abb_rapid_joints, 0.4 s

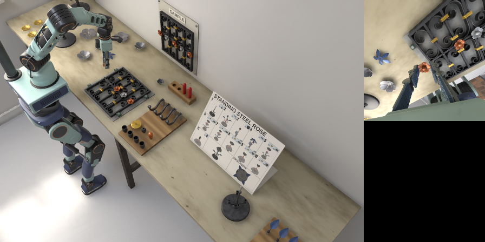R joints 68 38 68 126 -41 54 50, 365 -61 113, -12 6 -99, -40 -92 0, 34. Torso joints 399. Base. Camera -312 -1414 1468, 41 44 -80, 73 -69 0
MoveAbsJ [68.0,38.1,68.3,126.0,-40.6,54.3,49.9], vmax, fine, tool0;
g_MoveTo 34.3;
Set_torso [398.8];
Set_base [0.0,0.0,0.0];

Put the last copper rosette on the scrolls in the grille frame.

MoveAbsJ [68.4,42.8,66.0,132.7,-53.2,51.7,38.9], vmax, fine, tool0;
g_MoveTo 24.7;
Set_base [0.1,0.1,0.0];
